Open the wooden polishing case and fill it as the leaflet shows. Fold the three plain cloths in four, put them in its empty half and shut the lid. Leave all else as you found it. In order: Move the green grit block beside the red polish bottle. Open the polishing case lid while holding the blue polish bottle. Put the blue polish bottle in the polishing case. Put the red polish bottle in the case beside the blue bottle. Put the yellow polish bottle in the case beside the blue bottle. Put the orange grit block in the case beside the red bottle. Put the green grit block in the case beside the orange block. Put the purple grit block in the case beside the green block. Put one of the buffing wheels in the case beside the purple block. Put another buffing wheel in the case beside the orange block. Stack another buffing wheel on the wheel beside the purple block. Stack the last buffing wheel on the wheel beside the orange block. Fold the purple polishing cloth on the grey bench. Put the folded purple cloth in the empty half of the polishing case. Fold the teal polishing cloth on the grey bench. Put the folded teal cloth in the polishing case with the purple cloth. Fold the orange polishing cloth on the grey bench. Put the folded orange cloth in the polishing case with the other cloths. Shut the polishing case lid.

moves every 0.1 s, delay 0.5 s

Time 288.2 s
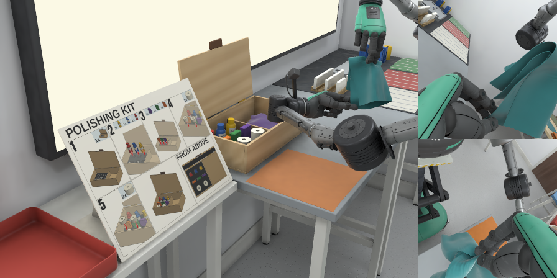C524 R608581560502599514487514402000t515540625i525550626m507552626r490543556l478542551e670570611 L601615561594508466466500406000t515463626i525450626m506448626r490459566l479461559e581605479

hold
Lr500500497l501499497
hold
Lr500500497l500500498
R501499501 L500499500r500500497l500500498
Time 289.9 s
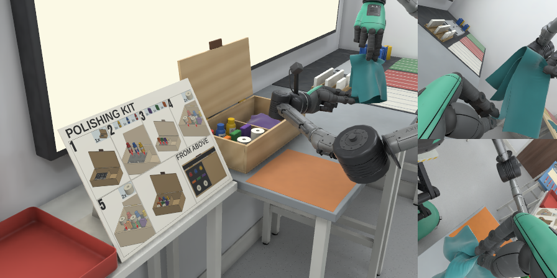C524 R611580568503599511464511407000t515540625i525550626m507552626r490543556l478542551e680571615 L597608560599513491492499400000t513460625i524451625m506450625r490458557l478459551e576605462

R505498515499512501500 L492488496500487503500
R506498514498512501500 L493488496500487502500
R506499514498512500500 L493487496500486502500
R505499514499512501500 L494486496500487503500
R503498514499512501500 L496485497499488504500
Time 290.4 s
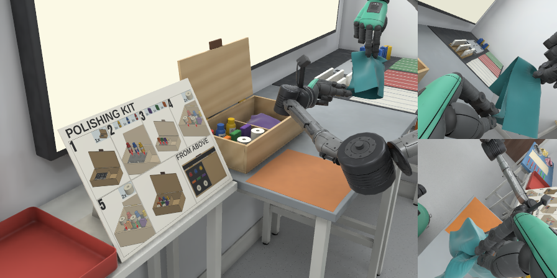C524 R613580574504600508447509415000t515541625i526550626m507552626r490543556l478542551e690571618 L594603559598516512512499401000t513460625i524451625m506450625r490457556l478458551e575603449

R502497513499512502500 L497483499497489504500
R501497512498512503500 L498482500496490505500
R500497512498512503500 L498481500496490505500e495474488
R500497512499512503500 L499481500496490506500
R499496511499511503500 L499480500496490506500
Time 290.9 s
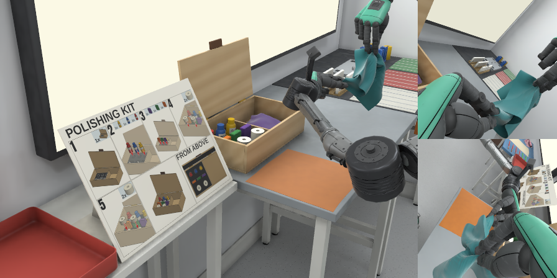C524 R616579582503600504429506430000t515541625i525550626m507552626r490543556l478542551e698571619 L590596558591522535536499407000t513460625i524452625m506450625r490457556l478458551e575598438

R499496511499511504500 L499481501496490506500
R499496512498512504500 L499481501496490505500
R500496512498512504500 L499482501496490505500
R500497512499512503500 L500482501496490505500
R500497511499511503500 L500481500495489506500
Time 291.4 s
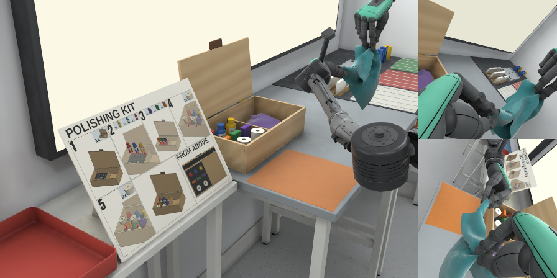C524 R616578587500600502417501444000t516540625i525550626m507551626r490543556l478542551e705571619 L589588559582532547551497414000t513460625i524452625m506450625r490457556l478458551e573586432

R500497512499512503500 L499481500495489506500
R500496512498512503500 L499481501496490505500
R500496512498512503500 L500482501496490505500
R499497511498511504500 L500481501496490505500
R499497511499511503500 L499482501496490505500
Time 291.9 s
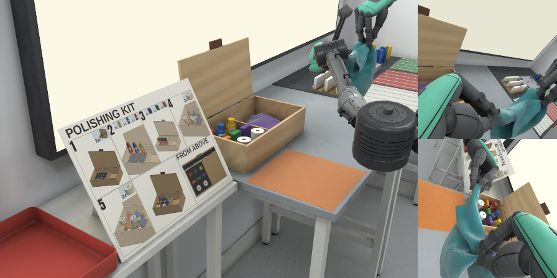C524 R615576593494600500408494462000t516540625i525550626m507551626r490543556l478542551e711571619 L588580560570543558565497424000t513460625i524452625m506450625r490457556l478458551e572576430

R500497509499509502500 L499486501497492504500
R500497506500506502500 L500490501498495503500
Le500492502
hold
hold
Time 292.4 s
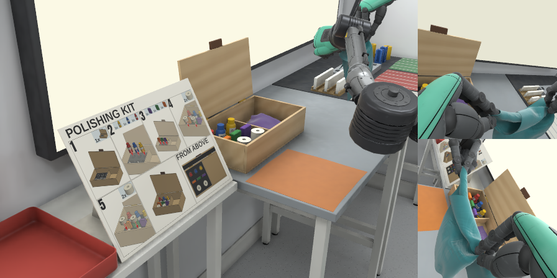C524 R614575599488599498403488481000t516540625i526550626m507551626r490543556l478542551e716570618 L587571561554553565578499437000t513460625i524452625m506450625r490457556l478458551e571569432

hold
R500500500
hold
hold
hold
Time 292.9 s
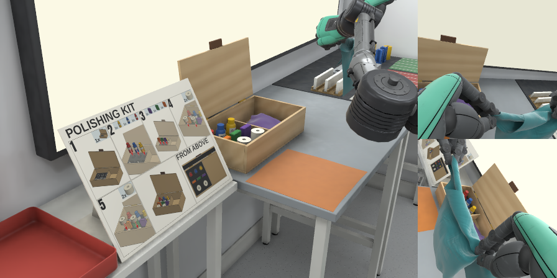C524 R614574601486599499402486488000t516540625i526550626m507551626r490543556l478542551e718570618 L586568561548557567581500442000t513460625i524452625m506450625r490457556l478458551e571566433

hold
hold
hold
hold
hold
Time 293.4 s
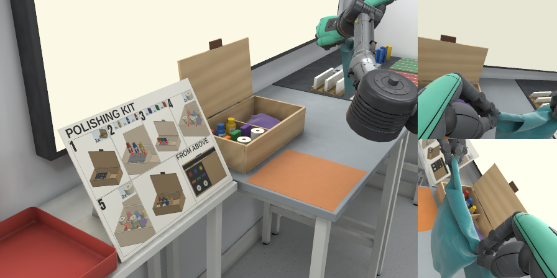C524 R614574601486599499402486488000t516540625i526550626m507551626r490543556l478542551e718570618 L586568561548557567581500442000t513460625i524452625m506450625r490457556l478458551e571566433

hold
hold
hold
Rt501518493i496491496m498492495r500499501l500500501
Rt500509496i497497498m499497497r499500503l501499504
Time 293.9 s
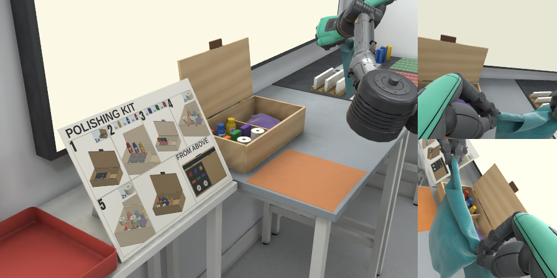C524 R614574601486599499402486488000t516540625i526550626m507551626r490543556l478542551e718570618 L586568561548557567581500442000t513460625i524452625m506450625r490457556l478458551e571567433

Rt499500499i500506501m499503499r500498505l501498506
Rt500497500i499504500m500504500r500498508l501498507
Rt499497500i499504499m500504500
Rr500499504l500499503
Rt500499500r500500502
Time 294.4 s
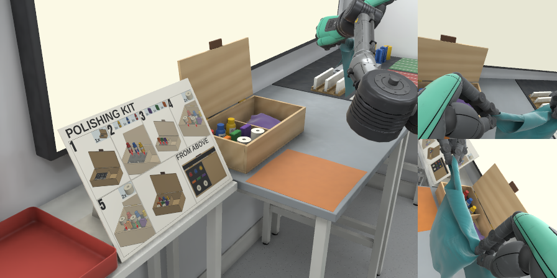C524 R614574601486599499402486488000t516541625i525550626m506551626r490543556l478542551e718570618 L586568561548557567581500442000t513460625i524452625m506450625r490457556l478458551e571567433

Rt500499500i500501500m500501500
R500499500t500498500i500502501m500502500r500500501
Rt500499500i500501501m500501500
Rt500496500i500504500m500504500
R500499500
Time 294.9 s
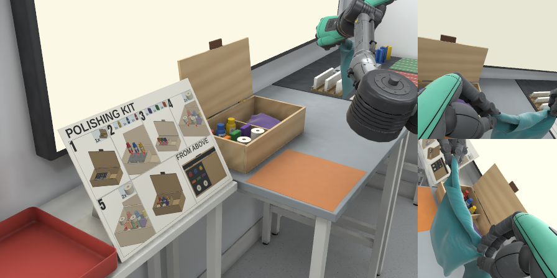C524 R614574601486599499402486488003t515538624i524556625m506556625r490541565l479539559e718570618 L586568561548557567581500442000t513460625i524452625m506450625r490457556l478458551e571567433

hold
Rt500499500i500501500
R501499500t500497500i500503500m500503500
hold
R500498499
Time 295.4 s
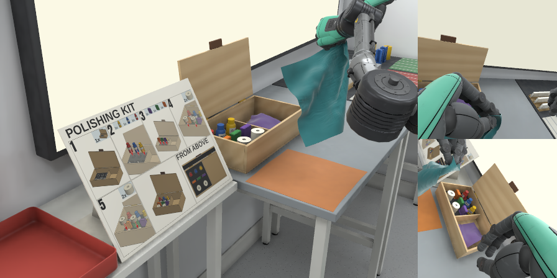C524 R614574601486599499402486488008t515535624i524559625m506558625r490541566l479539559e717570618 L586568561548557567581500442000t513460625i524452625m506450625r490457556l478458551e571567433

R500499499
R502499503t500497500i500503500m500503500
R505500508t501499500i500500501m500501500
R509500516t501494500i500505500m500506500
R512501522t500498500i500502500m500502500
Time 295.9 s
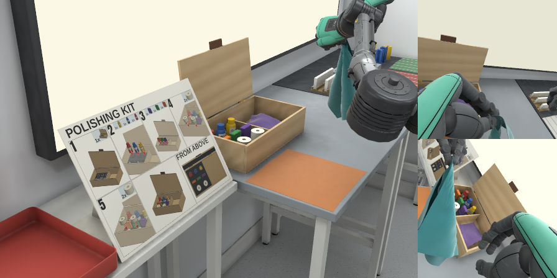C524 R614574601486599499402486488017t515531624i524563625m506563625r490541566l479539559e717570618 L586568561548557567581500442000t513460625i524452625m506450625r490457556l478458551e571567433

R512504522497501500500t500494500i500506500m500505500
R510508517493503501500i500504500m500503500
R506512510489504502500
R502515504485506502500t500501500i500499500m500499500
R499517501483506502500t500499500i500501500m500501500
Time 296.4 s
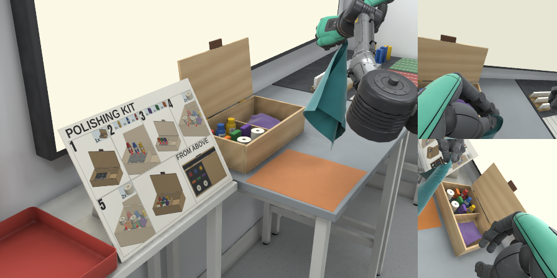C524 R617574606486599499402486488025t515527624i524567625m506567625r490541566l479539559e721570617 L586568561548557567581500442000t513460625i524452625m506450625r490457556l478458551e571567433

R499518500482507503500
R499518500482507503500i500501500
R500519499482507503500
R500519498482506503500
R500519499482506503500
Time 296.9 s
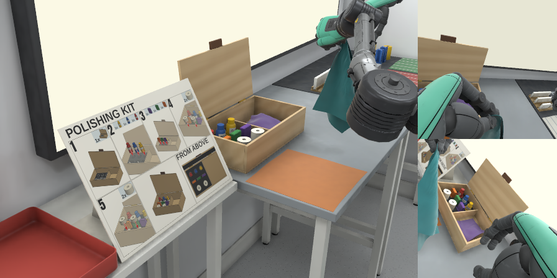C524 R620580610482597481402482499030t515524624i524570625m506569625r490541566l479539559e729571615 L586568561548557567581500442000t513460625i524452625m506450625r490457556l478458551e571567433

R499518499482506503500
R499519499482507503500
R499519499482507503500t500499500i500501500m500501500
R500519499482507503500
R500519498482507503500
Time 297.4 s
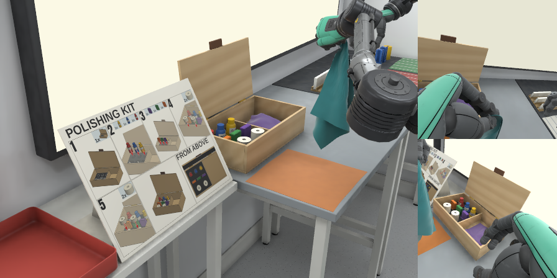C524 R619588609475587457403479515033t515523624i524571625m506571625r490541566l479539559e736570612 L586568561548557567581500442000t513460625i524452625m506450625r490457556l478458551e571567433

R500520498483507503500
R500515499487505502500
hold
hold
R500499499500500500500
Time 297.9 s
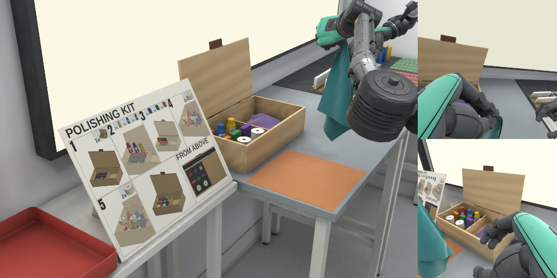C524 R618597608464568436407482532034t515522624i524571625m506572625r490541566l479539559e740570610 L586568561548557567581500442000t513460625i524452625m506450625r490457556l478458551e571567433

R500500499
hold
hold
hold
hold
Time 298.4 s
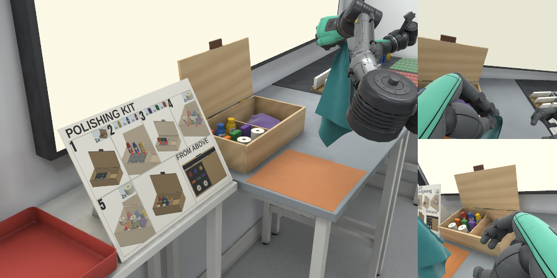C524 R618601607459557429410485540035t515522624i524572625m506572625r490541566l479539559e741570610 L586568561548557567581500442000t513460625i524452625m506450625r490457556l478458551e571566433

hold
hold
hold
hold
Re500501500
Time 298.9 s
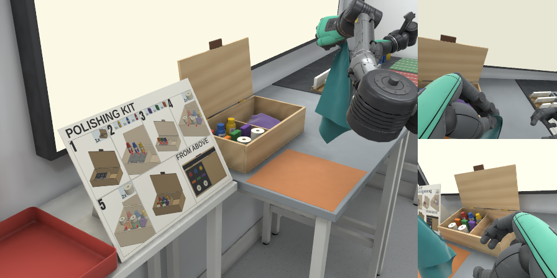C524 R618601607459557429410485540035t515522624i524572625m506572625r490541566l479539559e741570610 L586568561548557567581500442000t513460625i524452625m506450625r490457556l478458551e571567433

Re500501500
Re501525498
Re501537496
Re502550493
Re503557489
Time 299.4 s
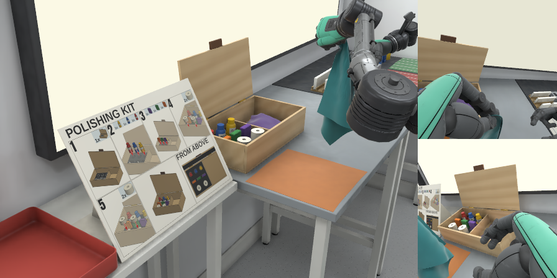C524 R618601607459557429410485540035t515522624i524572625m506572625r490541566l479539559e741570610 L586568561548557567581500442000t513460625i524452625m506450625r490457556l478458551e571567433

Re503560486
R508504513497506501500e502556483
R504511505491506502500e499545484
R499514498485505503500e501532485
R499520497482506502500
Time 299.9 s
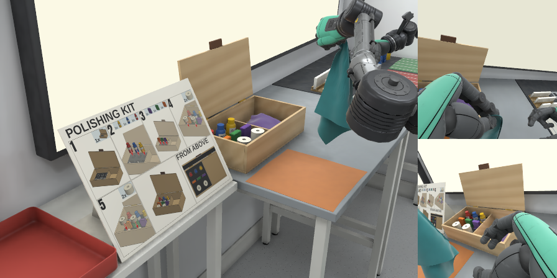C524 R616601604462557427408485536035t515522624i524572625m506572625r490541566l479539559e738580610 L586568561548557567581500442000t513460625i524452625m506450625r490457556l478458551e571567433

R499519497482506503500i500501500
R499520497482507503500
R500518497484506503500
R500515498487505502500
R500510498491503502500
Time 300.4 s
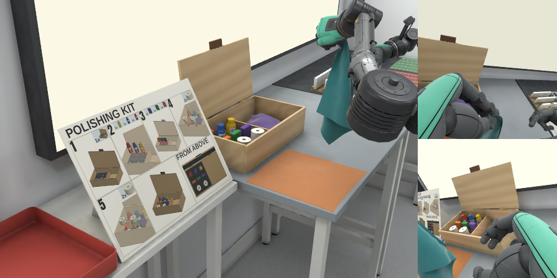C524 R618605607454546424412488547035t515522624i524572625m506572625r490541566l479539559e740601602 L586568561548557567581500442000t513460625i524452625m506450625r490457556l478458551e571567433

R499505499495502501500
hold
hold
hold
hold
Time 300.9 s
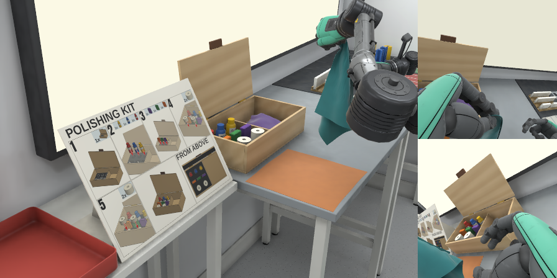C524 R617613605444522420418499557035t515522624i524573625m506572625r490541566l479539559e741611595 L586568561548557567581500442000t513460625i524452625m506450625r490457556l478458551e571567433

hold
R500499499
hold
hold
hold
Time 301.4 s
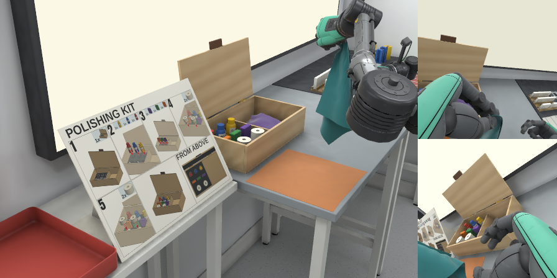C524 R617614605443520420419500558035t515522624i524573625m506572625r490541566l479539559e740611594 L586568561548557567581500442000t513460625i524452625m506450625r490457556l478458551e571567433

hold
hold
hold
hold
hold
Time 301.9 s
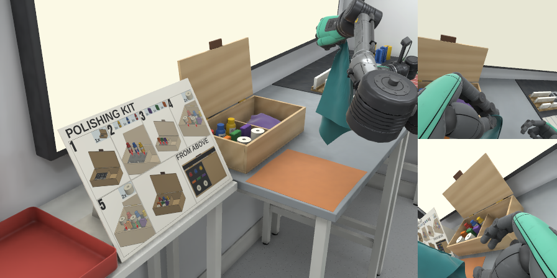C524 R617613605443520420418500558035t515522624i524573625m506572625r490541566l479539559e741611594 L586568561548557567581500442000t513460625i524452625m506450625r490457556l478458551e571567433

hold
hold
hold
hold
L500499501497499502500
L500498502493499505500
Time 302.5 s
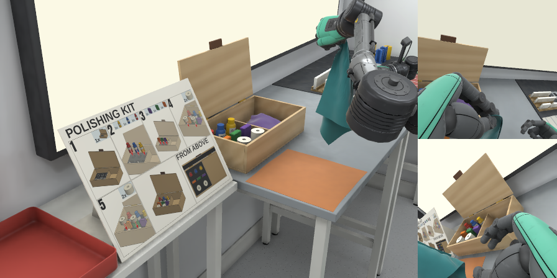C524 R617613605443520420418500558035t515522624i524573625m506572625r490541566l479539559e741611594 L586568561548557567581500442000t513460625i524452625m506450625r490457556l478458551e571567433

L501496503489500508500
L502495504486500509500
L503495504485500510500
L502495504484500511500
L502496504484500511500
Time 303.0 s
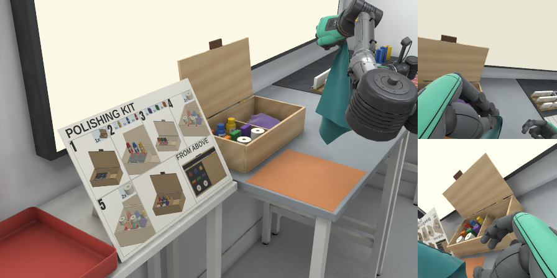C524 R617613605443520420418500558035t515522624i524573625m506572625r490541566l479539559e741611594 L586568561545563564582500443000t513460625i524452625m506450625r490457556l478458551e570565435

L502496505484500511500
L502496505484500511500
L502495505484500511500
L502496505485500511500e507476527
L502497505485500511500e509476527
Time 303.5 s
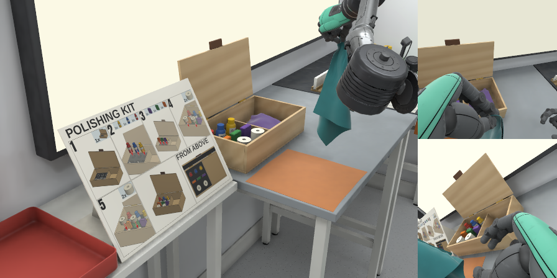C524 R617613605443520420418500558035t515522624i524573625m506572625r490541566l479539559e741611594 L586567563532584544582500442000t513460625i524452625m506450625r490457556l478458551e569557448

L502497505485500511500
L502497505484499511500
L502497505484499511500
L502497505484500512500
L502497505485500511500
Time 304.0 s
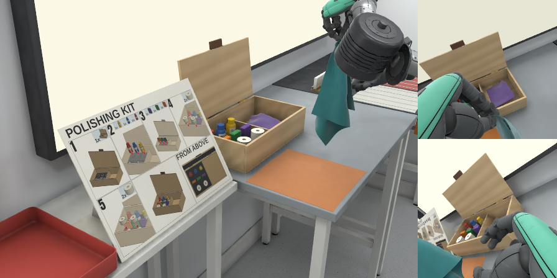C524 R617613605443520420418500558035t515522624i524573625m506572625r490541566l479539559e741611594 L587566564514597520582500442000t513460625i524452625m506450625r490457556l478458551e571546461

L502498504485500511500
L502498504488500509500
L501498503491500507500
L501499501495500504500
L500500500
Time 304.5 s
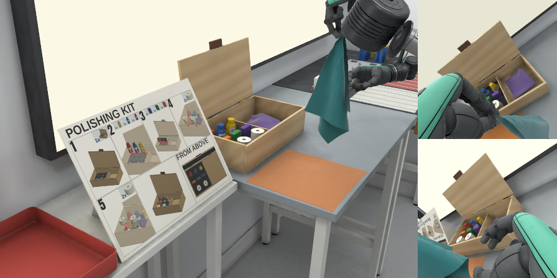C524 R617613605443520420418500558035t515522624i524573625m506572625r490541566l479539559e741611594 L587565565497600495582500442000t513460625i524452625m506450625r490457556l478458551e578537475

hold
hold
hold
hold
hold
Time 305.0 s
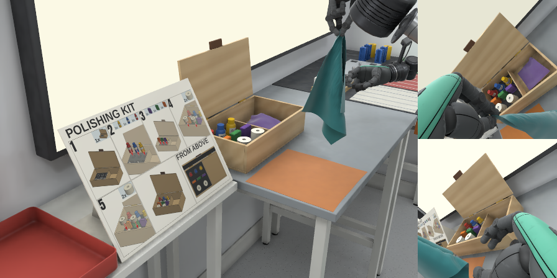C524 R617613605443520420418500558035t515522624i524573625m506572625r490541566l479539559e741611594 L587564566487597482582500442000t513460625i524452625m506450625r490457556l478458551e582533482

hold
hold
hold
hold
hold
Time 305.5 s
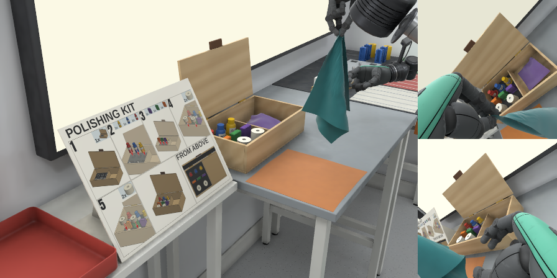C524 R617613605443520420418500558035t515522624i524573625m506572625r490541566l479539559e741611594 L587564566487597482582500442000t513460625i524452625m506450625r490457556l478458551e582534482

hold
hold
hold
hold
hold
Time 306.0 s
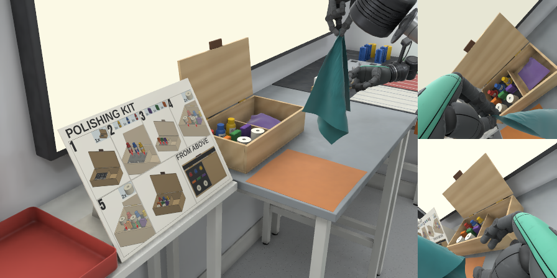C524 R617613605443520420418500558035t515522624i524573625m506572625r490541566l479539559e741611594 L587564566487597482582500442000t513460625i524452625m506450625r490457556l478458551e582534482

hold
hold
hold
hold
hold
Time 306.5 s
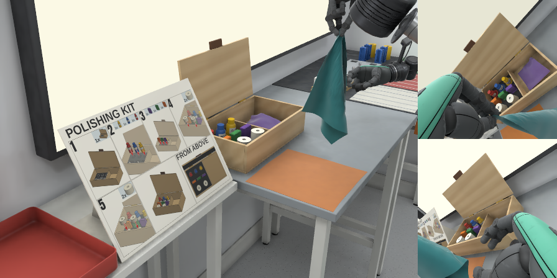C524 R617613605443520420418500558035t515522624i524573625m506572625r490541566l479539559e741611594 L587564566487597482582500442000t513460625i524452625m506450625r490457556l478458551e582534482

hold
hold
hold
hold
hold
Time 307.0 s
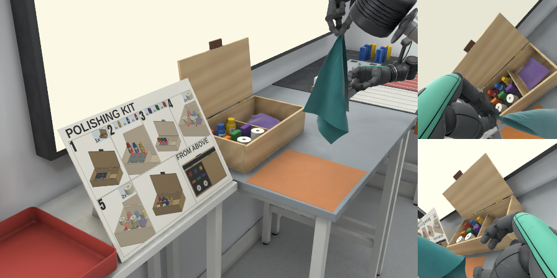C524 R617613605443520420418500558035t515522624i524573625m506572625r490541566l479539559e741611594 L587564566487597482582500442000t513460625i524452625m506450625r490457556l478458551e582534482

hold
hold
hold
hold
hold
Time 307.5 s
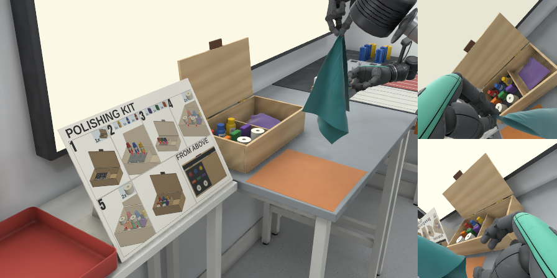C524 R617613605443520420418500558035t515522624i524573625m506572625r490541566l479539559e741611594 L587564566487597482582500442000t513460625i524452625m506450625r490457556l478458551e582534482

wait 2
R500500499500501500500 L500500500501499499500
R500500497500503500500 L499500500501497499500
R499500495499505501500 L498500500502495498500
R498501493499507501500i500499500 L498499500504493497500e501498501
R498501493499508502500 L497499501505490496500
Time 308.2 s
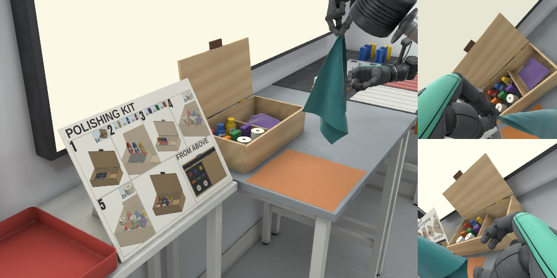C524 R617613605443520420418500558035t515522624i524573625m506572625r490541566l479539559e741611594 L587564566487597482582500442000t513460625i524452625m506450625r490457556l478458551e582534482

R498500492500508502500 L496499501505489496500
R498501493500507501500 L496500501505488496500e502496499
R498501493499507501500 L497499501506488496500e504491496
R498501493499507501500 L497499501506488496500
R499501492499508502500 L497500500506488495500
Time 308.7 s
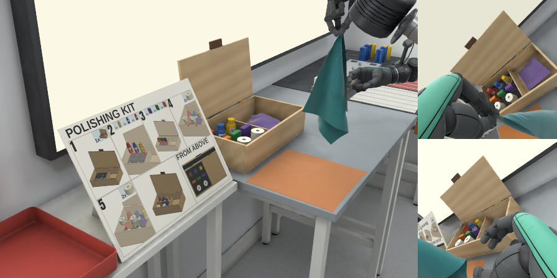C524 R616614603437519424423500564035t515522624i524572625m506572625r490541566l479539559e744611592 L586564567492599485586500449000t514460625i524452625m506450625r490457556l478458551e582533482

R498501493499508502500 L496500500506488495500
R498501493499508502500 L496500501506488496500
R497501492500507501500 L496500501505489496500
R498501492500507501500 L497499501505489496500
R498500492499507502500 L497499501506488495500e500499499
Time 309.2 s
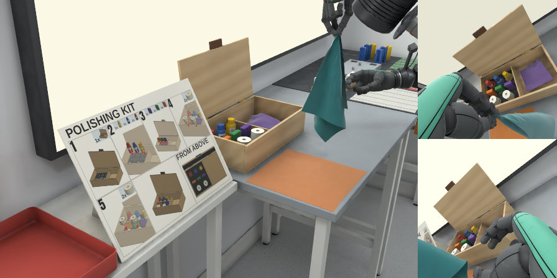C524 R615614600427516434433498574035t515522624i524572625m506572625r490541566l479539559e747609590 L585564568502600495595496469000t514460625i524452625m506450625r490457556l478458551e583532482

R498500492499507502500t500501500i500499500m500499500 L497500501506488495500
R497500492499507502500 L496500500506488496500
R498500493500508501500 L496500500505488496500
R498501493499508501500 L497500500505488495500
R499502493499508501500 L497500501505489495500
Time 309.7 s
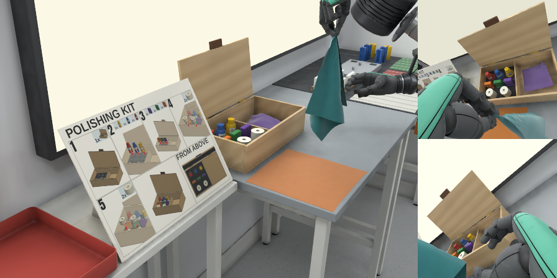C524 R613615596418513444443497582035t515522624i524572625m506572625r490541566l479539559e749598596 L583564569510599506599491489000t514460625i524452625m506450625r490457556l478458551e582533482

R498501492499507502500 L497500501505489495500e501497498
R498501492500507502500 L497499501504489494500e504492497
R498500492499507502500 L497499500504488494500
R498501492499508501500t500501500i500499500m500499500 L496500500503488493500
R497501493499508501500 L496501500503489493500
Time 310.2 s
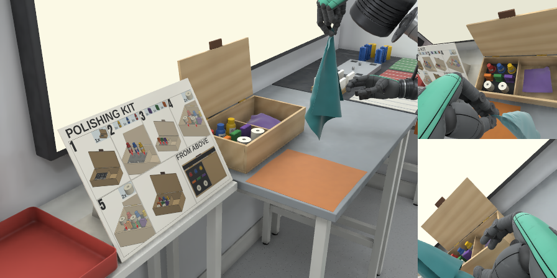C524 R612615593412511454454497589033t515523624i524571625m506571625r490541566l479539559e746591602 L582564569515598516598484506000t514459625i524452625m506450625r490457556l478458551e582534482

R497501492500507501500 L496501501503489493500
R497501492499507502500 L496501500503489493500
R498501492499507502500 L496500500503488493500
R498501493499508502500 L496500500503488493500
R498500492500508501500 L497500501503489493500
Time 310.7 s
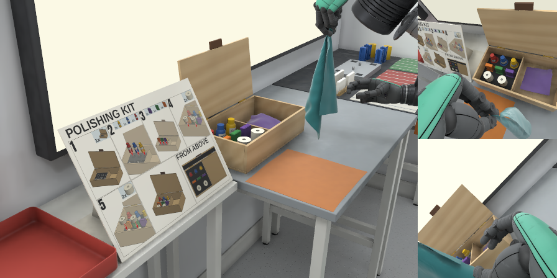C524 R611616590406508467467497594032t515523624i524570625m506570625r490541566l479539559e744600599 L580564570521594527592472526000t514459625i524452625m506450625r490457556l478458551e582533481

R497501492500507501500 L497501501503489493500
R497501492499507501500 L497500500503489493500
R497501493499507502500 L496500500503488493500e499501499
R497500492499508502500 L496500500503488493500e500499498
R497501492500508502500 L496500500503489493500e499501499
